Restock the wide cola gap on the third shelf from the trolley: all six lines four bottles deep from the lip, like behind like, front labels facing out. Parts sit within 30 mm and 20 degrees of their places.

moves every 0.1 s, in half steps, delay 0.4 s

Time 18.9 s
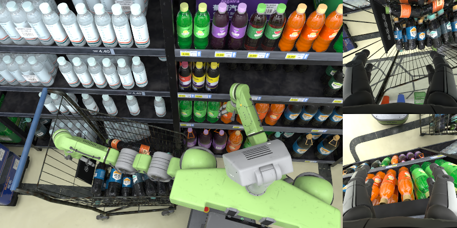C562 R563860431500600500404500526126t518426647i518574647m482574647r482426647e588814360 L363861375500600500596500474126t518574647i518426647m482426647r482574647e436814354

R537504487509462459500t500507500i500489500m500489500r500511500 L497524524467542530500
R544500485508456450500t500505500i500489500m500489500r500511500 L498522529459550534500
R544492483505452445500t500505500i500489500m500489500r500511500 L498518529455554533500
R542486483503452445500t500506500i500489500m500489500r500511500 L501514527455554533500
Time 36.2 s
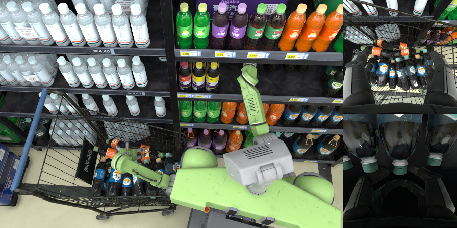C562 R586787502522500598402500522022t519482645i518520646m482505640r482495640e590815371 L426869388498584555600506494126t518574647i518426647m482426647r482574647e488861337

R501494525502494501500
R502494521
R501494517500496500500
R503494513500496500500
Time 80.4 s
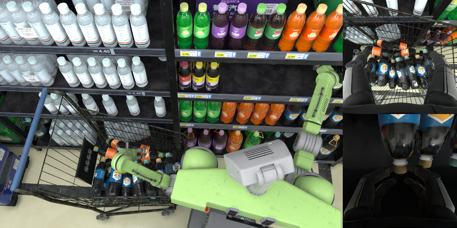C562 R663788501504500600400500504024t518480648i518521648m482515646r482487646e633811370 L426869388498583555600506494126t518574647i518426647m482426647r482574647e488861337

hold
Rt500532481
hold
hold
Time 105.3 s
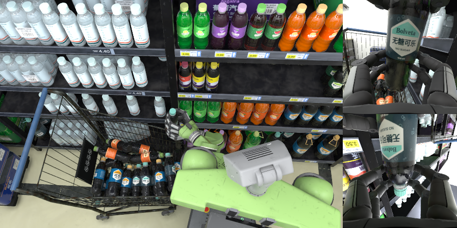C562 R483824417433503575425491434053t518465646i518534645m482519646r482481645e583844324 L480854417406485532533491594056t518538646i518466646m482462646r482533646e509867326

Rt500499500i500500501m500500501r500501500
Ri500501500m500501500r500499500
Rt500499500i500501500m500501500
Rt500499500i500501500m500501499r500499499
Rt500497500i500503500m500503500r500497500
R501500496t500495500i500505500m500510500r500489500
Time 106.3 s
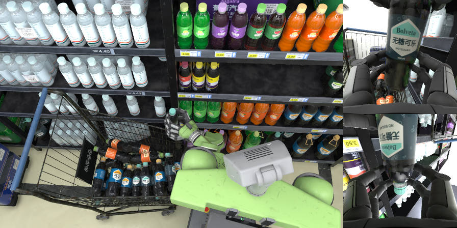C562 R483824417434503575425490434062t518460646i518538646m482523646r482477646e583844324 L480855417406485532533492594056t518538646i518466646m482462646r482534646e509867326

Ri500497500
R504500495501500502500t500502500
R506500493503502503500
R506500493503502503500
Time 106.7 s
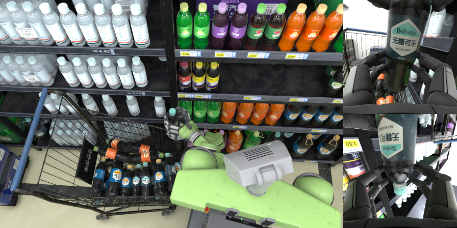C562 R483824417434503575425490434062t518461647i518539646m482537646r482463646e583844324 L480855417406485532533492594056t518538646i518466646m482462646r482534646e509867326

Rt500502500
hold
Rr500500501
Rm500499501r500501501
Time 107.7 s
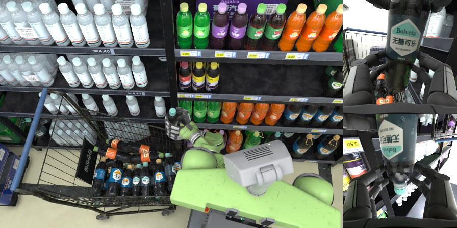C562 R484825416434501575425490435059t518462647i518536646m482533647r482466647e584845323 L480855417406485532533492594056t518538646i518466646m482462646r482534646e509867326

R503492497t500511498i500484498m500487495r500513495
R503490497t500526493i500465489m500469483r500532484
R503490497500500500500t500538486i500450478m500455469r500546470
Ri500451477m500456470r500545470
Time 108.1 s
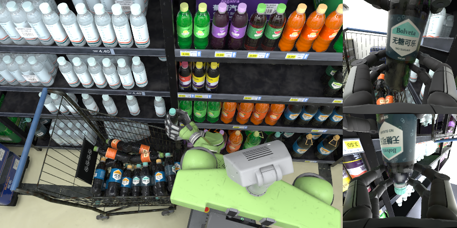C562 R484825416434502575425490435060t518462647i518538647m482522648r482477648e584845323 L480855417406485532533492594056t518538646i518466646m482462646r482533646e509867326

Rm500457472r500544472
Rr500543473
L501500496t500467490i501544481m501549482r500457481
Lt500484497i500522495m500524496r500479494
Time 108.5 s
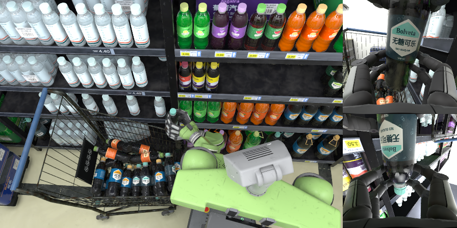C562 R484824416434502575425490435053t518465646i518534646m482519646r482481646e584845323 L480854417406485532533492594056t518538646i518466646m482462646r482533646e509867326

Lt500501500i500500501m500500501r500500501
Li500499500m500499500r500501500
Lt500501500i500499500m500499500r500501500
Lt500501500i500499500m500499500r500501500
Lt500503500i500498500m500498500r500502500
Lt500509500i500488500m500491499r500512500
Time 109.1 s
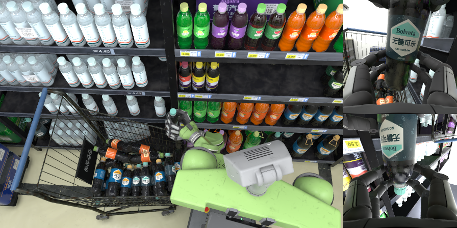C562 R484824416434503575425490435054t519465646i518534646m482519645r482481646e584845323 L480854417406485531533492594061t518541646i518463646m482459647r482536646e509867326

Lt500513501i500483500m500487500r500518500
Lt500516501i500481500m500484500r500519500
Lt500517501i500482500m500483500r500518500
Lt500516500i500483500m500483500r500517500
Lt500511500i500486500m500486500r500514500
Lt500507499m500492499
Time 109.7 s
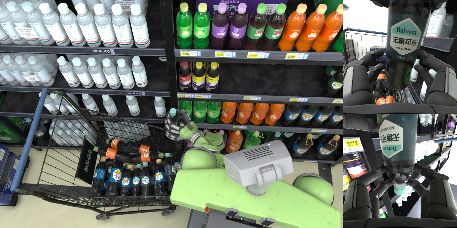C562 R484824416434502575425490435054t519465646i518535646m482519645r482481646e584845323 L480855417406485532533492594087t518553647i518450647m482449647r482551647e509867326

Lt500503500
Lt501500500
Lt500499500
hold
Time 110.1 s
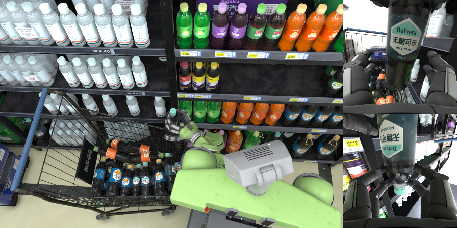C562 R484824416434502575425490435054t519464646i518535646m482519645r482481646e584845323 L480855417406485532533492594124t518571647i518430647m482429647r482570647e509867326

hold
L516500494
L535502487
L558506479
R503494497 L574510473
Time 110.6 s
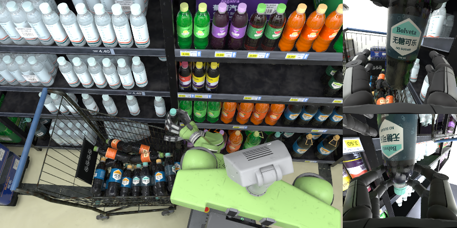C562 R484824416434502575425490435054t519464646i518535646m482519645r482481646e584845323 L480854417406485532533492594126t518573647i518427647m482427646r482573647e509867326

R507484504502502499500 L568514473512502495500
R515468513504504499500 L547516480525504484500
R527446524508508500500 L523518486538504475500
R538430534511512499500 L510518488547502472500
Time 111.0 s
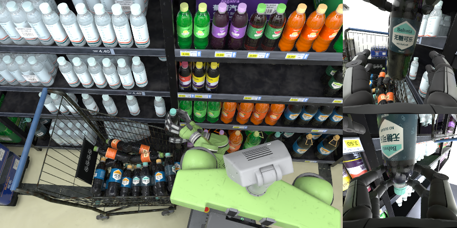C562 R484824416434502575425490435054t519464646i518535646m482519645r482481646e584845323 L489856414406485532533492594126t518573647i518427647m482427646r482573647e509868327

R555418540513518497500 L501518490550500470500
R574418541511522499500i500451477m500458473 L498516491550498468500
R590422535505528497500 L494514492548494468500
R603432527501532498500 L488512492548490468500
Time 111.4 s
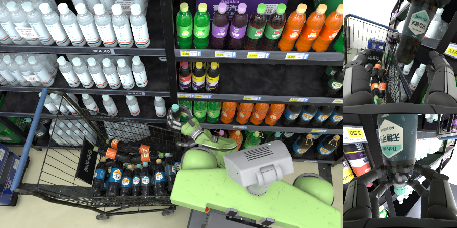C562 R488817420437500578422493437054t519464646i518535646m482519645r482481646e583844324 L497860410406490532534469589126t518573647i518427647m482427646r482573647e509868329

R609442518497538497500 L481512495547486467500
R613444513493540496500 L474510495547482467500
R612444508491544495500 L468508497544478469500
R613444505491546495500 L466508497542474468500
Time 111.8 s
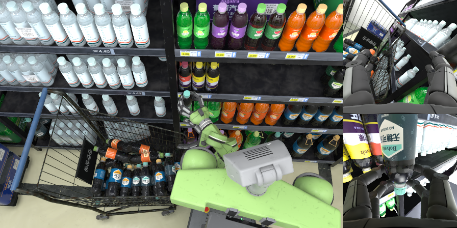C562 R507799430454497589411498454054t519464646i518535646m482519645r482481646e584839327 L495864409404502527518430569126t518573647i518427647m482427646r482573647e510868330

R614446501490546497500 L461506497542472468500
R616452501490548499500 L459506497542470470500
R619468504491550502500 L455506496539468471500
R620486509493554502500 L454506495539468471500
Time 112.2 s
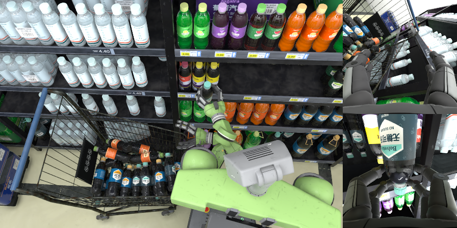C562 R528790433478503598402499478054t519464646i518535646m482519645r482481646e584836328 L490867408403516517494412547126t518573647i518427647m482427646r482573647e511868332

R615506518495556503500 L453506497539466471500
R609522526498558501500 L453506497537466473500
R596530535498554499500 L452506495539464473500
R580528541499544498500 L450506492538464475500
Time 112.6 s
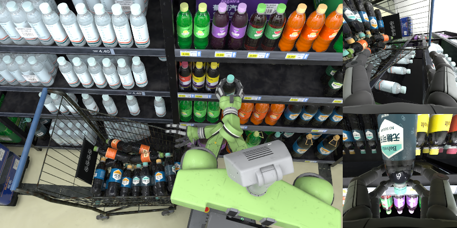C562 R553782434512510599401499512054t519464646i518535646m482519645r482481646e583831331 L481869408406534503467407515126t518573647i518427647m482427646r482573647e513867336

R552518552501530498500 L450506492538462475500
R525508565 L452506493538462475500
R510500575 L454504493538462477500
R505500578 L455506491538462477500
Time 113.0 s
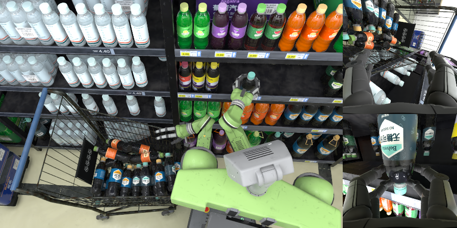C562 R578787442551512585414499551054t519464646i518535646m482519645r482481646e581829340 L469872407417555491449418474126t518573647i518427647m482427646r482573647e513867342

R505506580 L455506490537462479500
R505514580 L458504488537462479500
R506526583 L460504489537460479500
R507534585 L461504489537460479500
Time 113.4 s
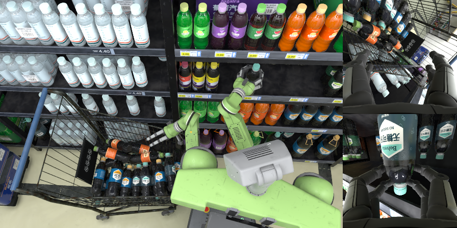C562 R582788455556511582418499557054t519464646i518535646m482519645r482481646e580825348 L460874406429570487448436444126t518573647i518427647m482427646r482573647e511866345

R506536583 L462504487535458479500
R506530576 L463502485535458481500
R504522566 L464502486535458481500
R503514555 L467500485535458481500
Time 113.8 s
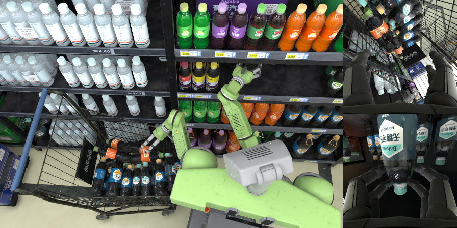C562 R583792473556511582418499557054t519464646i518535646m482519645r482481646e579819358 L452876404445583489460463416126t518573647i518427647m482427646r482573647e507864348

R503510542 L469498483533456480500
R502506532 L470498481531456479500
R502508523 L472498482531456478500
R501508517m500458474r500542473 L474498482531456479500
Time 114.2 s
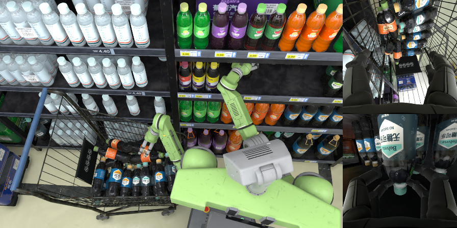C562 R584798489556511582418499557054t519464646i518535646m482519645r482481646e579813368 L444877403461592497485491402126t518573647i518427647m482427646r482573647e502862348

R502506509 L476496483529454479500
L476494481527454478500
L478492481527454476500
L481492480527454476500
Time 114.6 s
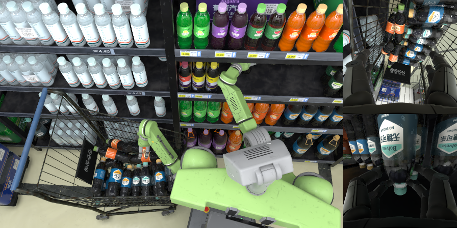C562 R585801497556511582417499556054t518464646i518535646m482519645r482481646e578807375 L437878400476597510522515404126t518573647i518427647m482427646r482573647e497859346

L483490481525454476500
L483490481525454476500
L482488483523454475500
L485486481524454473500
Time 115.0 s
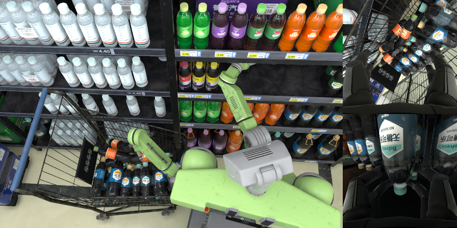C562 R585801498556511582417499556054t518464646i518535646m482519645r482481646e578806375 L433877396487596523556526422126t518573647i518427647m482427646r482573647e494856343

L487482480524454473500
L487480480522454473500
L488480482520458474500
L490482483519462476500
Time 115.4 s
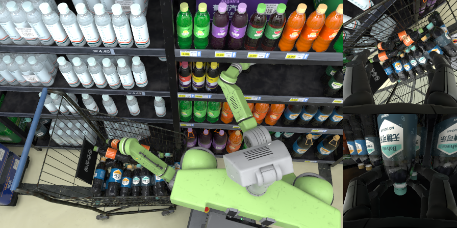C562 R585801498556511582417499556054t518464646i518535646m482519645r482481646e578806375 L430875394494593535580525446126t518573647i518427647m482427646r482573647e493854341

L494486486516470482500
L496488491512480487500
L498494493507490491500
L499496496503496497500
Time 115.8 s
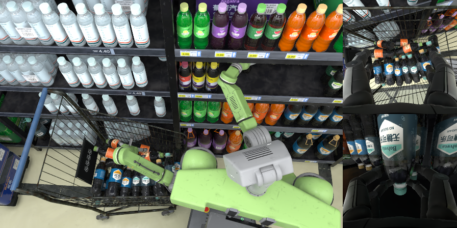C562 R585801498556511582417499556054t518464646i518535646m482519645r482481646e578806375 L427870390498587550598512482126t518573647i518427647m482427646r482573647e493851337

hold
hold
R501496496
hold
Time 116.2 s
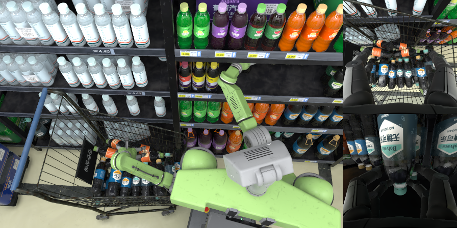C562 R585801498556511582417499556054t518464646i518535646m482519645r482481646e578806375 L426869389499584554600506492126t518573647i518427647m482427646r482573647e493851336

hold
hold
hold
hold
hold
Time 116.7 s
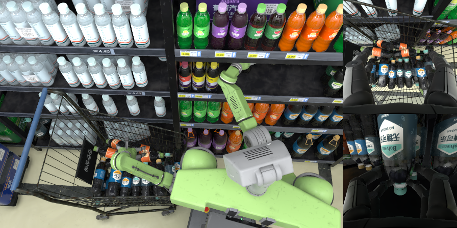C562 R585801498556511582417499556054t518464646i518535646m482519645r482481646e578806375 L426869389499584554600506492126t518573647i518427647m482427646r482573647e493851336

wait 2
Rt500523494i500467490m500473488r500528487 L504518495498500493500t500495500i500504500m500505500r500496500
Rt500504500i500494500m500495499r500505499 L507542491494498486500t500490500i500509500m500511500r500490500
Rt500499500i500501500m500501500r500499500 L510572486488498476500t500489500i500511500m500512500r500489500
Rt500499500 L513594485485498471500t500491500i500510499m500512500r500490499
Rt500499500i500501500m500501500r500499500 L517612482481496464500t500494500i500510499m500512500r500490499
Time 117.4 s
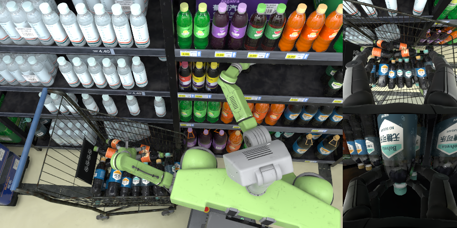C562 R585801498556511582417499556054t518464646i518535646m482519645r482481646e578806375 L426869389499584554600506492126t518572647i518427647m482427646r482573647e493851336

Rt500498500i500501500m500501500r500499500 L520620479476496458500t500495500i500511500m500512500r500489500
R503500497t500495500i500505500m500508500r500492500e499496502 L525622476474496453500t500495500i500511500m500505500r500489500e454508514
R502500494i500504500m500514500r500486500e498500499 L528618473474496451500t500493500i500505500m500505500r500495500e470506510
R492498483t500498500i500501500m500514500r500487500 L529596471476498454500t500492500i500505500m500504500r500496500
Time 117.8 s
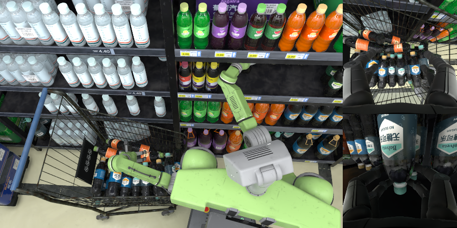C562 R584800498556511582417499556060t519462646i518537646m482521646r482478646e578806375 L428886387515587547599487494102t518559647i518441647m482442647r482559647e491851337

R482494468t500502500i500498500 L528568468478502461500t501500500i500505500m500506500r500495500
R477492450t500504500i500497500 L523542471483502470500t500489500i500525498m500523498r500475498
R480486438t500504500 L519524476489502480500t500499500i500501500m500501500r500499500
R487488420t500503500 L510508486494502490500t500498499i500494500r500506500
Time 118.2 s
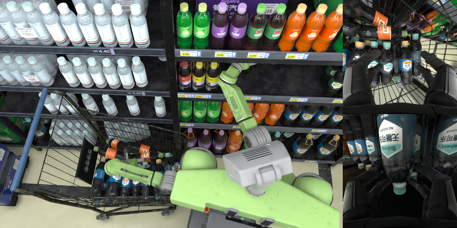C562 R584800497556511582417499556068t519457646i518541646m482531646r482468646e578806375 L435912381544584532588453502084t518551647i518451647m482451647r482548647e483853340

R492494402
R494500388 Lm500495500
R494498380
R495498376501502498500 L501498498500500500500
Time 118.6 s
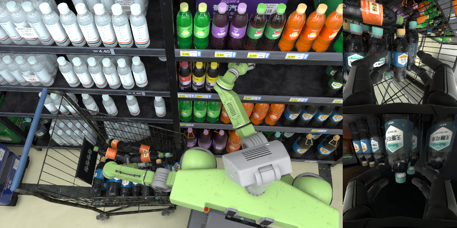C562 R579798485555511583417499556061t519461646i518538646m482537646r482463646e577814366 L439920376562576522576436507071t518546647i518459647m482459647r482541647e472850342

R496500381500500500500
R503510399496488501500
R514522421491474502500 L502498499
R523530448489462503500
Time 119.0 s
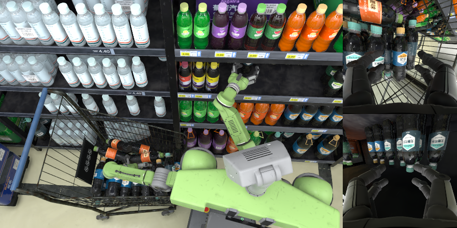C562 R577798461555511583417499555060t519462646i518538646m482537646r482463646e579826350 L439920376562576521576436507075t519546646i518454647m482454647r482546646e472850342

R528534466488454505500
R527532478489454503500
R521526483489460501500
R514518487491472502500
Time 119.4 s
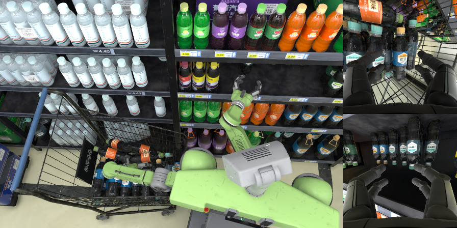C562 R578802445543515589410501543060t519462646i518538646m482537646r482463646e585833337 L439920376562576521576436507076t519546646i518454647m482454647r482546646e472850342

R509512490495480503500
R506506493
R505504497500496500500
hold
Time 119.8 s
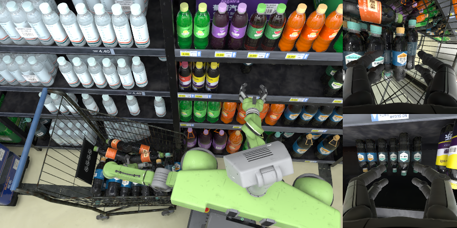C562 R582808441512524596401501512060t519462646i518538646m482537646r482463646e599839323 L439920376562576521576436507076t519546646i518454647m482454647r482546646e471850342

hold
hold
hold
hold
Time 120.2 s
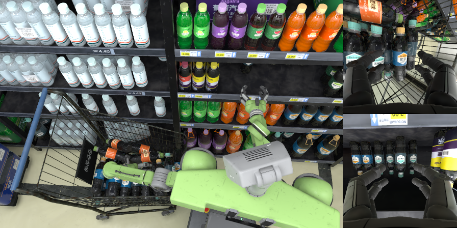C562 R582810441507525597400501507060t519462646i518538646m482537646r482463646e600839321 L439920376562576521576436507076t519546646i518454647m482454647r482546646e472850342

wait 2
R502494499e499494502 L502494499e498498501
R502482499e499484504 L502480499e500486500
R501464496e498474508 L501464498e500472500
R501462496e498468506 L501460498e500468500
R501466496e499468504 L501466498e498468501
R502468499e499468502 L502468499e500470500
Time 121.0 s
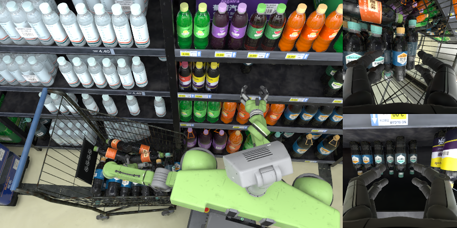C562 R582809441507525597400501507060t519462646i518538646m482537646r482463646e600839322 L439920376562576521576436507076t519546646i518454647m482454647r482546646e472850342

R502468499e499468502 L501468498e498470499
R502470499e500470500 L502470499e500470500
R501476496e501470498 L501474498e496472501
R501486496e504478495 Le496480501
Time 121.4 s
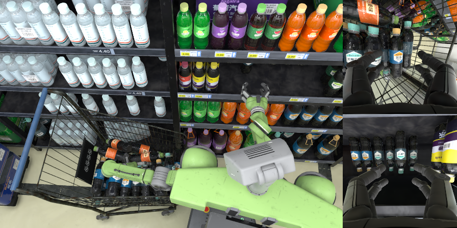C562 R582802441507525597400501507060t519462646i518538646m482537646r482463646e600833322 L439913376562576521576436507076t519546646i518454647m482454647r482546646e472843342

Re501492498
Re500500500 Le498498501
hold
hold
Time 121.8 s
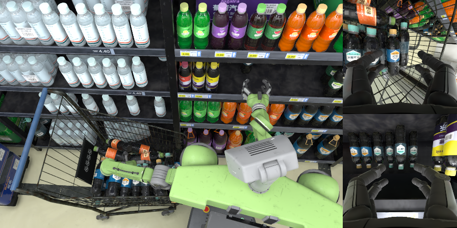C562 R582796441507525597400501507060t519462646i518538646m482537646r482463646e600825322 L439906376562576521576436507076t519546646i518454647m482454647r482546646e472836342

L511512489498500501500t500499500i500501500m500501500r500499500
L521528477496502505500t500492500i500511499m500511499r500489499
L531548465494504507500t500497500i500502500m500502500r500498500
L534558460493504510500t500491499i500511499m500511499r500489499
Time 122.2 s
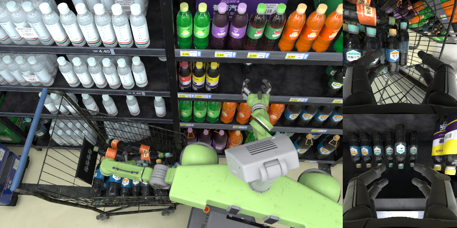C562 R582796441507525597400501507060t519462646i518538646m482537646r482463646e600826322 L439907376562576521576436507076t519546646i518454647m482454647r482546646e471836342

L540564455493506510500t500502500i500497500m500497500r500503500
L540564455491506510500
L538564454491506510500r500506501
L537564458493504510500
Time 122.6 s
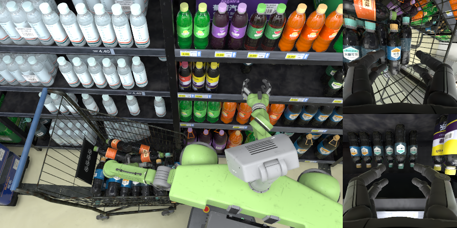C562 R582796441507525597400501507060t519462646i518538646m482537646r482463646e600826322 L442912372560578519578438507065t519541646i518460646m482460646r482540646e476840341

L536558475496502507500
L534550491497502503500
L525540499
L522534502499500502500
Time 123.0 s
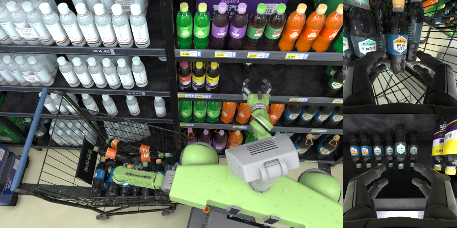C562 R582796441507525597400501507060t519462646i518538646m482537646r482463646e600825322 L451928361554583511583445508069t519543646i518458646m482458646r482543647e488848337

L520528503
L518524501
L511512499
L509506498i500497501
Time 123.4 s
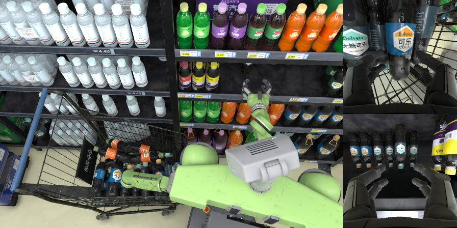C562 R582796441507525597400501507060t519462646i518538646m482537646r482463646e600825322 L457938359553584509584446508069t519543646i518458646m482457646r482543647e490849337

Li500496502
Li500495502m500499501
Lt500497501i500501502m500503501r500497500
L511510499t500491501i500507501m500509501r500492500
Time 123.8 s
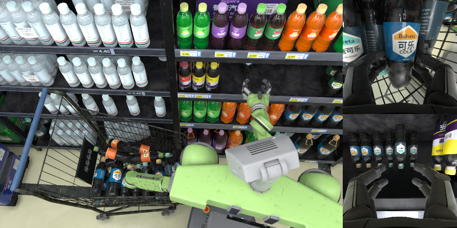C562 R582796440507525597400501507060t519462646i518538646m482537646r482463646e600825322 L459942360551585509585448508066t519543646i518460645m482458646r482543647e491850337

L513514499499502496500t500488500i500512500m500512500r500488500
L513512499500502494500t500501500i500498501m500512500r500500499
Lt500493499i500509499m500509498r500490499
Lt500477495i500529492m500528491r500468492
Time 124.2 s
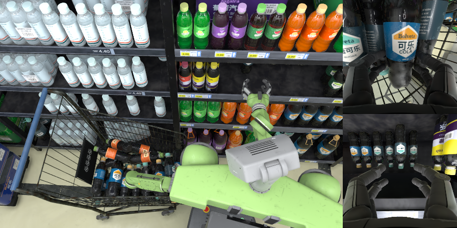C562 R582796440507525597400501507060t519462646i518538646m482537646r482463646e600825322 L459942360551585509585448508065t519542646i518462646m482458647r482543647e492850337

R502500501 Lt500463488i500544482m500543481r500449481
Lt500459486i500549478m500548477r500445477
L512504501r500447478
L508492500t500462487
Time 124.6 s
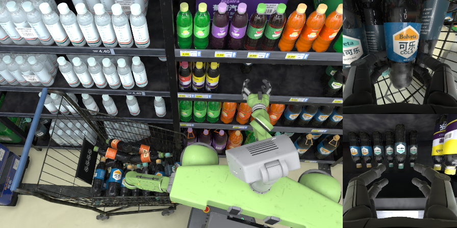C562 R582796440507525597400501507060t519462646i518538646m482537646r482463646e600826322 L459943360552585509585447507059t519541647i518466645m482466647r482542647e490850337

L502476499
L494460498
L488446497
L480430497
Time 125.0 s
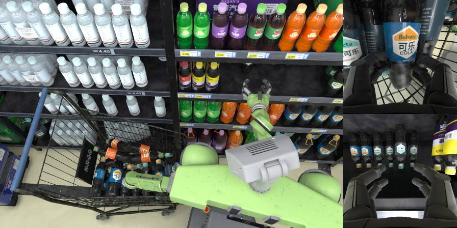C562 R582796440507525597400501507060t519462646i518538646m482537646r482463646e600826322 L460943360553584509584447507056t519538646i518466645m482467646r482539646e490850337

L474412495
L472406494e499484498
L475412493
L479432494
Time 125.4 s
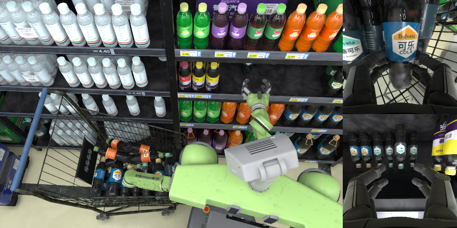C562 R582796441507525597400501507060t519462646i518538646m482537646r482463646e600826322 L458935360553584508584446508056t519538646i518466645m482466646r482539646e493849336

L485450496
L492472498
hold
hold
